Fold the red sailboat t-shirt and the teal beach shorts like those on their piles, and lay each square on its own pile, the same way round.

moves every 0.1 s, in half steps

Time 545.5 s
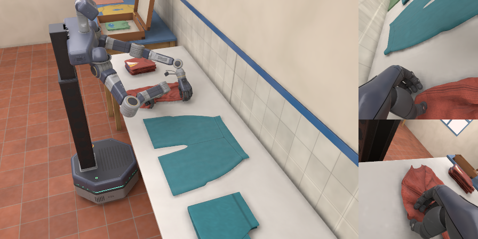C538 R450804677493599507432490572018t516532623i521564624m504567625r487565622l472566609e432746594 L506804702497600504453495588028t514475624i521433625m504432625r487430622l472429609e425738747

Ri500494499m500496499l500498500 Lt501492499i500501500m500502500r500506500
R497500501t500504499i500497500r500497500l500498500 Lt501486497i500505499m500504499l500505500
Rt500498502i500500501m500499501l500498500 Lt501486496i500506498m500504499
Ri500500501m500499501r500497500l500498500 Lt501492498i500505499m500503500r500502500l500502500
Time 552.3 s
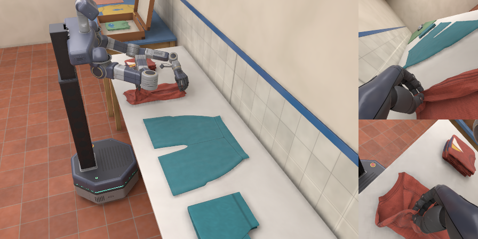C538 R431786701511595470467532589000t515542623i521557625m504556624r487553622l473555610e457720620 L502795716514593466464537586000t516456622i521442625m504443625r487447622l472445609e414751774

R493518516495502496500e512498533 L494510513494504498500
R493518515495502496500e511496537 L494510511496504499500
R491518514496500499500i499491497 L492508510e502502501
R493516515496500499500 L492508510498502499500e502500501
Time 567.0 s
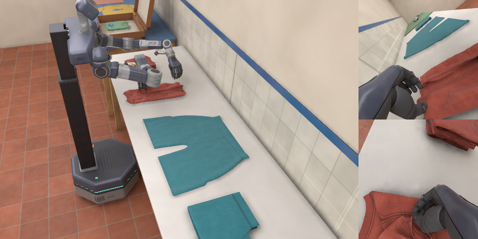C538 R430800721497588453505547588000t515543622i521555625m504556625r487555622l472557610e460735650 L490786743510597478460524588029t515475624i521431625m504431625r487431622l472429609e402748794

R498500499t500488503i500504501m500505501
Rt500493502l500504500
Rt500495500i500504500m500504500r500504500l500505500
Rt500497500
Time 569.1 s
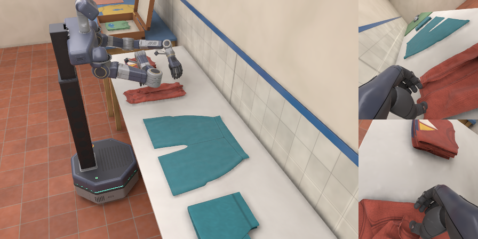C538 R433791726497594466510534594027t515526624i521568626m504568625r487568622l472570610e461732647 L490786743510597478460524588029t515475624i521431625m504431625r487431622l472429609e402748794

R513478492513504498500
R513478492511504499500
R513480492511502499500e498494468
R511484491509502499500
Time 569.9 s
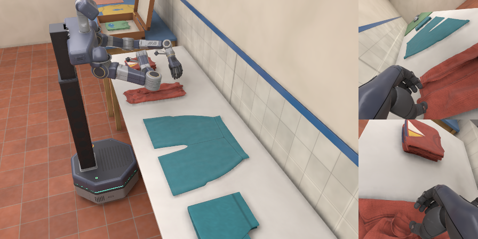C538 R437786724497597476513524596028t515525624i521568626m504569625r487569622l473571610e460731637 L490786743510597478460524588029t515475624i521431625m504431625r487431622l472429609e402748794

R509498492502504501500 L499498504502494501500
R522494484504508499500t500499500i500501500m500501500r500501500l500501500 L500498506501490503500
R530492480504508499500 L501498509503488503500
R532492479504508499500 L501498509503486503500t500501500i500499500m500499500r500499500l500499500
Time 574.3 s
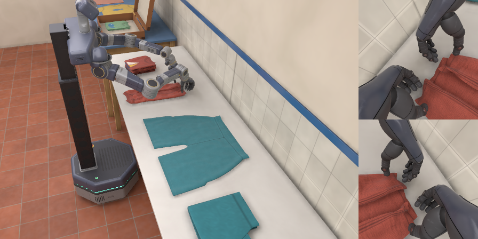C538 R509799719488599501555506583038t515521624i521573626m504574625r487574622l473576610e457742632 L498800747492599491401494514036t514479624i521427625m504428626r487427622l472425609e407740793

R496520499 L498516499
R498520499 L498516499
R498520499 L498516499
R498516499 L497512501
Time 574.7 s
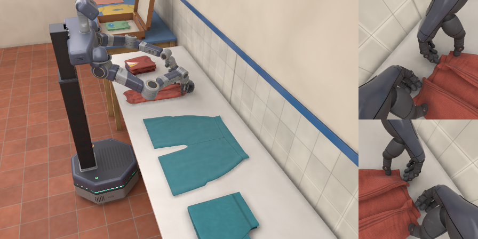C538 R509803719487599501554506584038t515521624i521573626m504573625r487574622l473576610e456744633 L499803747492599491401494514036t514479624i521427625m504428625r487427622l472425609e407742792

R498508499 L498506499
Rt500501500i500499500r500496500l500498500 Lr500503500l500502500
Rt501506499i500496499m500499500r500493500l500494500 L496504501t501493499i500503500m500501500r500506500l500506500
Rt501512498i500493499m500497500 Lt501487498i500507499m500503500
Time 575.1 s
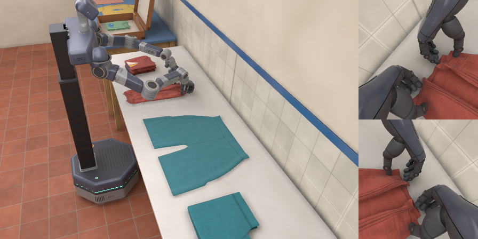C538 R509804719488599501554506584033t515524624i521570625m504573625r487569622l473572610e456745634 L499804747493599491401494514031t515475624i521429625m505428625r487431622l472429609e407742792

R497502497t501517496i500491498m500496499 L494504500t502483496i499509498m500505499
R495502496t501513497i500493498m500495499r500498500l500497500 Lt501487497i499508498m500506499r500503500l500502500
R495502496t501509498i500494499m500495500r500497500l500497500 L494502500t501491498i500506499m500505500r500503500l500503500
R495500496i500496500m500496500r500497500l500496500 L494502500m500504500r500503500l500503500
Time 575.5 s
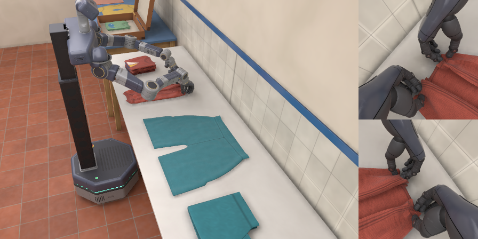C538 R509804719488599501554506584010t516539621i521562623m504567624r487565622l472568610e456745633 L498804747493599491401494514007t517459620i521439623m505435624r487435622l472433609e407743792

Rt500504499i500496500m500497500r500497500 L494500500t500497499i500503500m500503500r500503500l500504500
R497500497t500504500i500496500m500497500r500497500l500496500 L494500500t500497499i500503500m500503500r500504500l501504500
R497500497m500497500r500497500 Lt500497500i500503500m500503500
Rt500504499i500496499m500496500r500497500l500497500 L496500501t500497500i500503500r500503500l500502500
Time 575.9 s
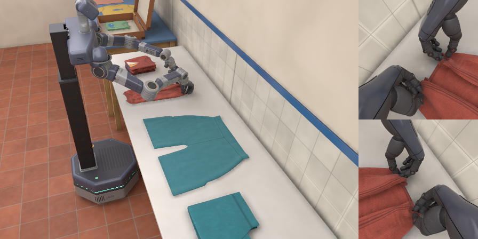C538 R508804718488599501554506584004t517542621i521559624m504563624r487562622l472563610e456745633 L498804747493599491401494514001t517457620i521441624m505439624r487439622l473437609e406743793

R496500499t500505499i500495499m500496500r500496500l500497500 L496500501t500497499i500503499m500503500r500503500l500502500
R496500499l500497500 L496500501t500496499i500504499r500503500l500503500
R497500497i499495499m500497500r500497500l500497500 Lm500502500
R495500496t500506498i499494498m500497500r500497500l500497500 L494500498t500496499i500505499m500502500l500502500
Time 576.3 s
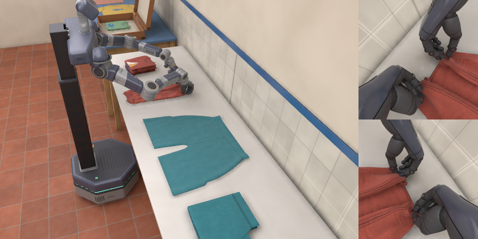C538 R508804718488599501554506584001t517542621i521558624m504560624r487558622l472560610e455745632 L497804748493599491401494514000t517456621i521442624m505442623r487442622l473440609e406743793

Rt500507498 L494500498t500495499r500502500l500502500
R497500497i500493498m500497499 Li499506498m500502500
R497500497r500499500l500499500 L496500501t500494498r500502500l500502500
Rt500507497i500492498r500499500l500499500 Li499507498m500502500
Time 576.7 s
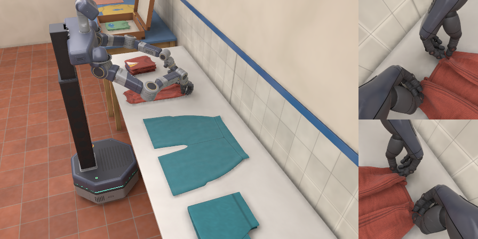C538 R508804717488599501554506584001t517543622i521558625m504559624r487556622l472558610e455746632 L497804748492599491401494514000t517455621i520441624m505444623r487444622l472443609e406743793

R497500497t500508497m500497499l500498500 L496500501r500501500
Rr500499500 Lt500494498l500501500
Ri499492497r500499500 Li500508498m500501500r500501500
Rr500499500 Lt500493498r500501500l500501500
Rm501497499 Lt500493497r500501500l500501500
L496500499t500492497i500509497m500502500r500502500l500501500
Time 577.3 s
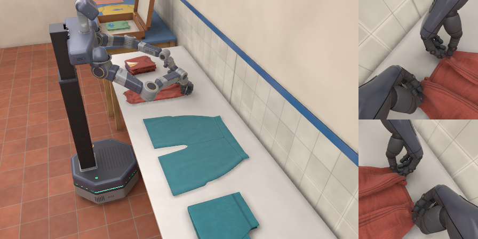C538 R507804717488599501554506584000t516542622i521558625m504558624r487554622l472556610e455746631 L496804748493599491401494514000t516456622i521442625m505445624r487446622l472444609e405743794

Ll500501500
hold
Lt500491497l500501500
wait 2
R496492499 L496492499i499510497m500502500r500501500l500501500
R492484498497502501500 L495484496499500502500
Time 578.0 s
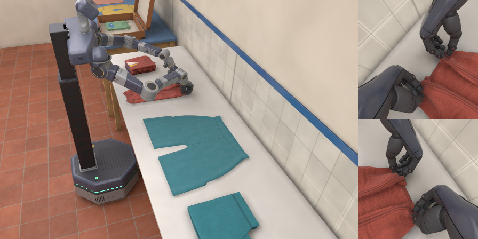C538 R507804717487599501554506584000t516542622i520558625m505558624r487554622l472556610e455746631 L496804748492599491401494514000t516455622i521441625m505446624r487448622l472446609e405743794

R490476497t500507498i500493498m500498500 L495476496499500504500m500502499
R489472496499502502500t500502500i500495499m500499500e506482496 L493472496t501490496i500511496r500501500e505482504
R489470496499504504500t499500500i500496499r500499500l500499500e504480493 L489470496499500502500t500492497i500510497l500501500
R487470496499504504500t499501500i500495499e504484495 L488470498499500504500t500498499i500507498m499499501
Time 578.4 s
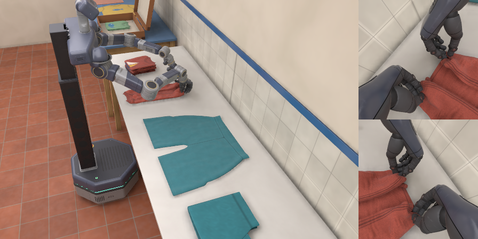C538 R505798716485599500556509583001t516541623i521557625m505558625r487554622l472556610e456742629 L495798747490599490401492514000t516456622i521442626m505448623r487449622l472447609e405739795

R487470496499504502500r500499500e502486492 L487470496t499499500i500506498
R485470495499504502500r500499500 L485470493499500502500
R481470494499504502500t500504499l500499500 L483470494
R481470494500504500500m500498500r500499500 L483472494
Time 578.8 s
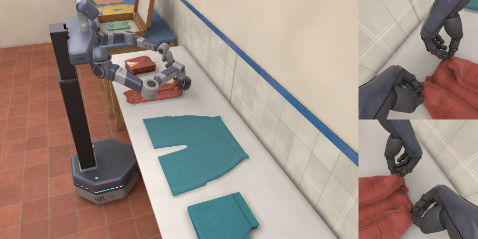C538 R502792715484599500558510581001t516540623i521555625m505557624r487552622l472555610e456739626 L492792746488599489401490514000t515457623i521443625m504447624r487449622l472447609e405737797

R480472496500504500500 L481472494500498500500r500501500
R478474495500504500500i500496499 L479474493
R479476493500504500500r500499500l501499500 L478476495
R479478493500504500500 L478480495
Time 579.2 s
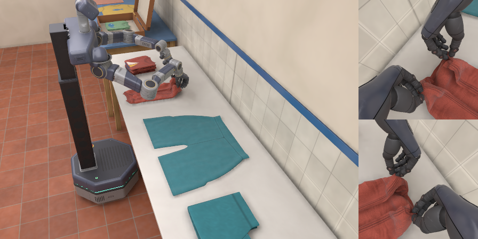C538 R498786714484599500561510579001t516540623i521555625m505556625r487552622l472554610e456737623 L488787744489599489401490513000t515457623i521444625m504447624r487450622l472447609e403735799

R481482494t500505499 L481482494
R485486495500502500500 L485486495500498500500
R490492499m500498500 L490492499
Ri500495498r500499500l500499500
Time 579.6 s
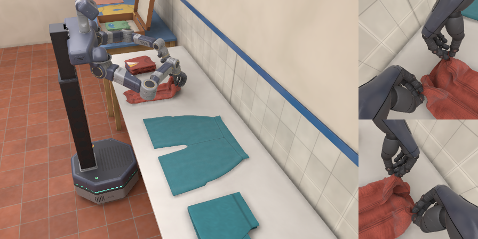C538 R495783713484599501562509578000t516541624i521555625m505556625r487551622l473553610e455736621 L485784743489599489401490512000t515457623i521444625m504447624r487450622l472447609e402734801

Rt500505498 L498498499
Rm500498499
R498498499
Ri499496499
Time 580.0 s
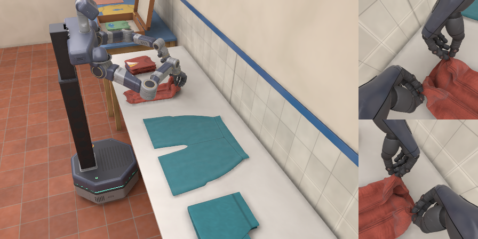C538 R495783713484599501562510578000t515540624i521555625m505555625r487550622l473552610e455736621 L485784743489599489401490512000t515457623i521444625m504447624r487450622l472447609e402734801

hold
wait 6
R504504501 L504504501
R511508504500498500500e506500515 L511510504
R515512507500496500500e507498517 L517512506500502500500
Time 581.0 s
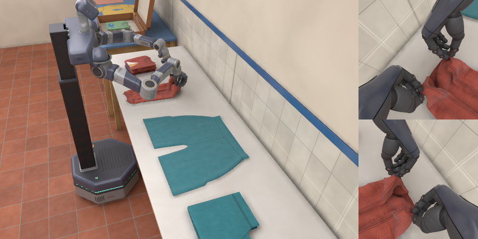C538 R497784713484599501562510578000t515540624i521554625m505555625r487550622l473552610e455736622 L486785744489599489401490512000t515457623i521444625m504447624r487450622l472447609e403734800

R517516506500496500500 L517514506
R519518506500496500500 L517518506e509500490
R519518506500496500500 L519518506e510504489
R519520506500496500500 L519518506e511512485
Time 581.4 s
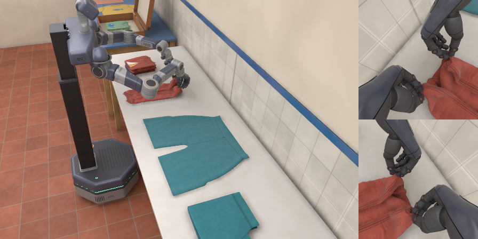C538 R501788715484599500559510580000t515540624i521554625m505555625r487550622l473552610e456737625 L491789745488599489401490513000t515457623i521444625m504447624r487450622l472447609e405735798

R519522506501496498500 L519522506500502500500e509514484
R517522506500496500500 L517524506e511508485
R515524505 L515526505
R513526506 L513524504497500501500
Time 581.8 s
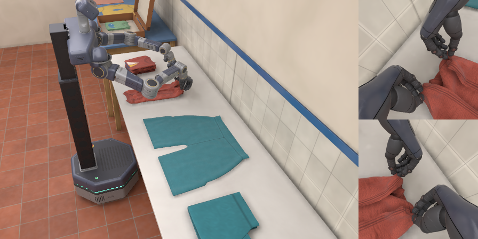C538 R505794716483599499557510582000t515540624i521554625m505555625r487550622l473552610e457740630 L495794747488599489402489514000t515457623i521444625m504447624r487450622l472447609e407737795

R513524506499500502500 L513524506
R511522506 L511524504499500502500
R510522503499500502500 L510524503
R506520502 L508520502499500502500
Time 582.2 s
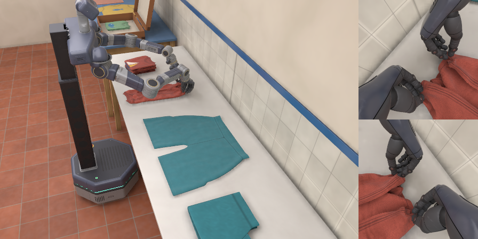C538 R508799717481598499556512582000t515540624i521554625m505555625r487550622l473552610e457742634 L498800748486598488402488514000t515457623i521444625m504447624r487450622l472447609e408740792

R504516501499500502500 L503516503
R502508501t500502499i500499499m500501500r500503500l499502500 L499508502t501500500i499502499m500498500r500497500l500498500
Rt500496500i500503500m500504500r500508500l500505500 Lt500506501i500498500m500494501r500492500l499494500
Rt500492501i500507500m500506501r500511500l500508500 L498498499t500510501i500495500m500492501r500489500l500492500
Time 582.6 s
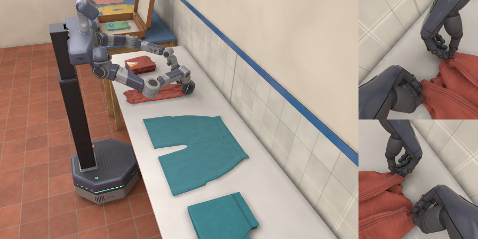C538 R509802717480598499556513582001t515540623i521555625m504557625r487553622l472554610e457743636 L499802748485598488402487514000t515459623i521443625m504445625r487447621l472445609e409741790

Rt500492501 Lt500510501l500493500
Rl500506500 Lr500495500l500494500
Rr500502500l500505500 Lt500502500l501496500
hold
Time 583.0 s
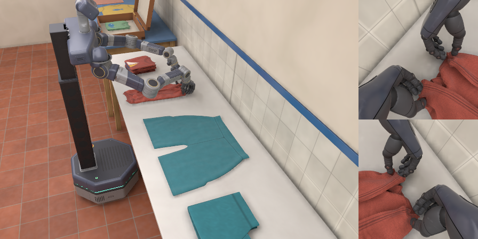C538 R509802717480598499556512582014t515532624i521561625m504561626r487562622l472563610e457743635 L499802748485598488402487514014t515468624i521439625m504439625r487438621l472437609e409741790

hold
hold
Rt500496500i500504500m500504500r500504500l500504500 Lt500505500i500495500m500495500r500495500l500495500
Rt500495500i500505500m500506500r500505500l500505500
hold
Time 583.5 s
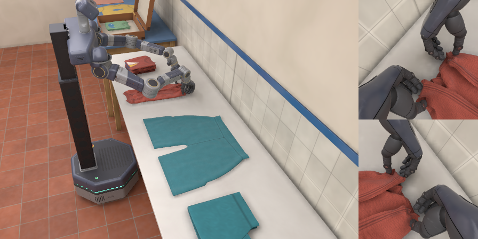C538 R509802717481598499556512582022t515528624i521565625m504566626r487566622l472568610e457743635 L499802748485598488402487514022t515472624i521434625m504434625r487434621l473432609e409741790

hold
Ri500501500
hold
Rt500499500i500501500r500501500l500501500 Lt500502500i500499500m500499500r500499500l500499500
R498494499501500498500 L498492499
R498486499t500498500i500502500m500502499r500502500l500502500 L498486499501500498500t500502500i500498500m500498500r500498500l500498500
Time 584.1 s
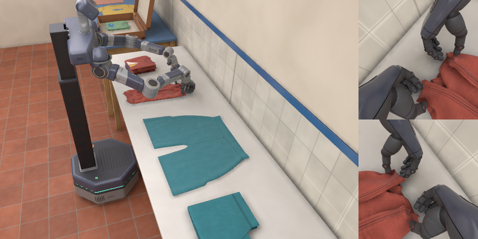C538 R509802717481598499556512582025t515527624i521567625m504567626r487568622l472570610e457743635 L499802748485598488402487514026t515474624i521433625m504433625r487432622l473430609e409741790

R498482499501498496500 L497482501501500496500
R498480499502498494500t500497500i500502500m500503500r500502500l500502500 L497480503501500496500t500502500i500498500m500497500r500498500l500497500
R500478500502498494500t500498500 L497478501502500494500l500498500
R501476498501498496500t500498500i500502500m500502500r500502500l500502500 L497476501502500494500t500503500i500498500m500498500r500498500l500498500
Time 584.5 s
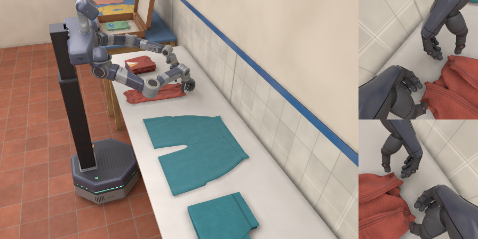C538 R510797717485599500556509583031t515524624i521570625m504570625r487570622l472572610e457742633 L499797748489599489401491514030t515476624i521431625m504430626r487430622l473428609e408740792

R499476497501498496500e504486495 L499478502501500496500e500486506
R498478499501498496500t500498500i500502500m500502500r500502500l500502500 L499478502501500496500i500498500m500498499r500498500l500498500
R498482499501498496500 L497482501501500496500m500499500
R498486499501498496500 L497484501501500496500
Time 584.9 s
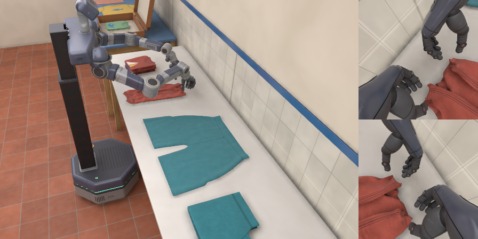C538 R510793717487599500554507584035t515522624i521572625m504572625r487572622l472574610e458739632 L499793749492599490401493514034t515478624i521429625m504428625r487428622l473426609e408737794

R498490499
hold
hold
R498500499
R496500499t500501500r500499500 Lm500501500l500501500
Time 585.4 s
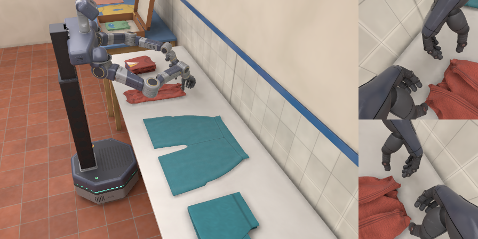C538 R510792717488599500554506584035t515522624i521572625m504572625r487572622l472574610e458739631 L499792749493599490401494514034t515478624i521428625m504428625r487428622l473426609e407737794

R490502499501502498500i500499500m500499500 L491500495501500498500
R484504497503504497500i499500500m499500500l500499500 L485504489501500496500r500501500
R480508496504506495500t501505500i500498500m500499500r500499500 L481506487502500494500t501496500i500502500m500501500l500501500
R478510497504506495500t500502500i500498500m500497500r500498500l500498500 L483508488502500494500t500498501m500502500r500502500l500502500
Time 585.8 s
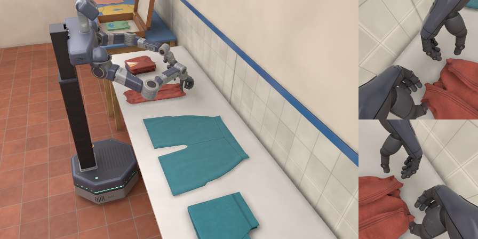C538 R508793717490599502557504582032t515524624i521571625m504572625r487571622l472573610e456741628 L497793747495599491401496514033t515477624i521429625m504429625r487428622l472427609e406738796

R478510497502506494500t500504500i500497500m500498500 L482512490502500494500t500497500
R480514496502506494500t500499500m500498500r500498500l500498500 L485514489502500494500t500499500i500502500r500502500l500502500
R486514498504506495500t500504500i500498500 L488514492502500494500t500496499i500502500m500502500
R492516499504504495500t500499500i501500500m500499500e494508494 L491516495502500494500t500501500i500499500m500501500
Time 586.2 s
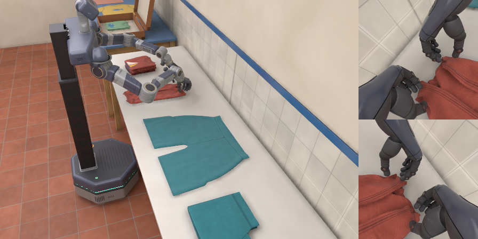C538 R504797716495600505561499579026t515527624i521568625m504569625r487569622l472571610e454744624 L494797745500600493401501514026t515473624i521432625m504432625r487431622l472429609e403740797

R496518501 L494518498t500501500i499500500
R498518499 L498518499
R498520499 L500520500i500501500
R498520499500502500500i499500500 L498520499e501506496
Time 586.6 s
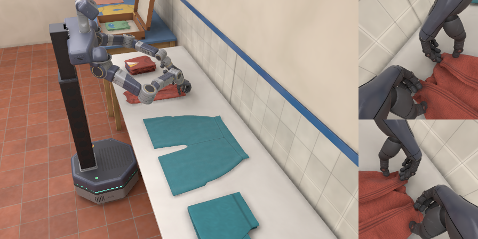C538 R504801716496600506561498579028t515525624i522568625m504569625r487569622l472571610e453745624 L494801745501600493401502514028t515475624i521431625m504432625r487431622l472429609e403743796

R498518499 L496518499e503502497
R498512499500500500500 L498514499
R497506501
hold
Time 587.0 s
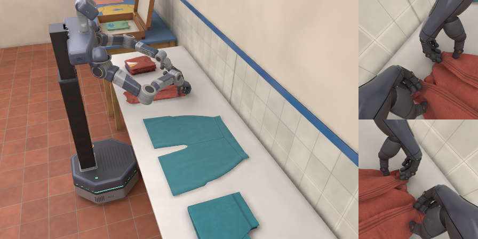C538 R504803716496600506562498579028t515525624i521568625m504568625r487569622l472571610e453747624 L494803745501600493401502514027t515475624i521432625m504432625r487431622l472429609e403743796

R498504499 Lm501499500
Rr500498500l500498500 Lt500501500i500499500r500502500l500502500
Rt501506499i500497500m500499500r500495500l500494500 L496506501t500494499i500502500m500502500r500506500l500506500
Rt501513497i500494498m500497499r500495500 Lt501488497i500505499m500504499
Rt501517496i500492498m500496499 Lt501484496i500508498m500505499
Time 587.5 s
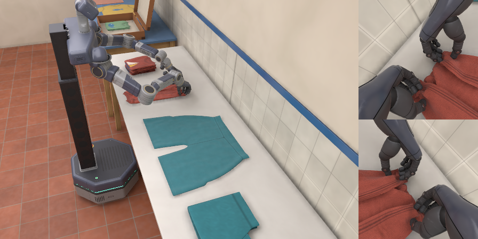C538 R504804716496600506562498579016t516533623i521564624m504566624r487564622l472566610e453747624 L494803745501600493401502514017t516467622i521435624m504435624r487436622l472434609e403743796

Ri500493498m500496499r500498500l501498500 Lt501488497i500508498m500504499r500502500l500502500
R496502499r500498500 Lt501493498r500502500l500502500
Rt500505498i500496499m500497500r500497500l500497500 L494504500t500496499i500504500m500502500r500503500l500502500
Rt500504499i500496500 Lm500503500l500502500
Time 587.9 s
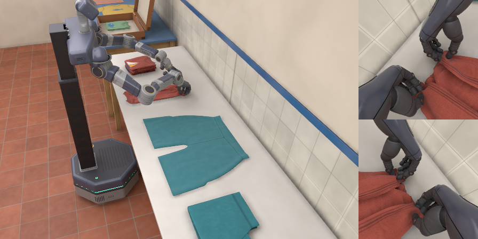C538 R504804716496600506562498579005t516542620i521560623m504563624r487561622l472563610e452747624 L494804745501600493401502514003t516458620i521441623m504439624r487439622l472437609e403743796

R497502497t500502500i500497500r500498500 Lr500502500l500502500
Rt500503499i500496499m500498500r500498500l500498500 L496504501t500498500i500503500m500502500r500502500l500503500
R496502499i500496499m500497500r500498500 Lt500499500r500502500
R496502499t500504499r500498500l500498500 L496504501t500498500m500502500r500502500l500502500
Rt500505499i500495499 L494504500i500503499r500502500l500502500
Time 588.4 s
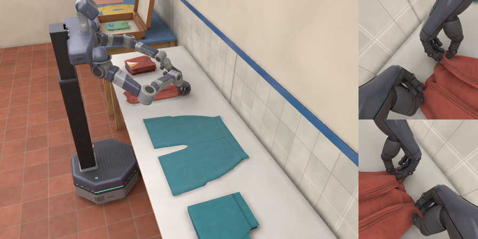C538 R504804716496600506562498579003t516542621i521559624m504560624r487559622l472561610e452747624 L494803745501600493401502514000t516457620i521442624m504441624r487442622l472440609e403743796

R495502496t500506499m500498500 Lt500496499i499504499m500502500r500502500
Rt500506498i499494499m500497500r500499500l500499500 Lt500495499i499505499m500502500
Rt500507497i499493498r500498500l500498500 L496504501m500502500r500502500l501501500
Rm500497499 Lt500494498m500502499l501502500
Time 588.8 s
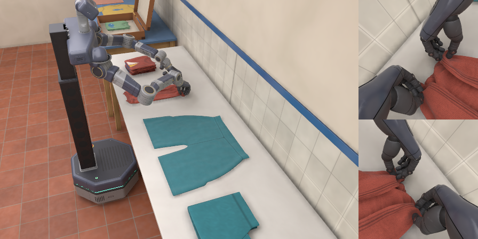C538 R504804716496600506562498579002t516542621i521559625m504559624r487557622l472559610e452747624 L494803745501600493401502514000t516457621i520442624m504443624r487444622l472442609e402743797

Ri500493498m500497499r500498500 L495506503i500507498m500503499r500502500
R497504497
Lt501494498
Rt501508498l501499500 L494506500t501493498l500501500
Lm500502500r500501500
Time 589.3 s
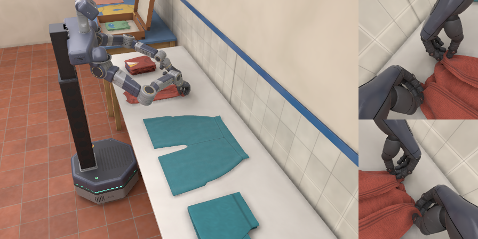C538 R504804715496600506562498579001t516542621i521558625m504558624r487555622l472558610e452747623 L493803745501600493401502514000t516456621i521442625m504445624r487446622l473444609e402743797

R497502497m500497499 Li500508498
Rt500509497i499492498r500499500l500499500 Lt500493497l500501500
R497504497 L493506502t500492497m500502499r500501500
Ri500491497m501496499r500499500 Li499508497m500502499l500501500
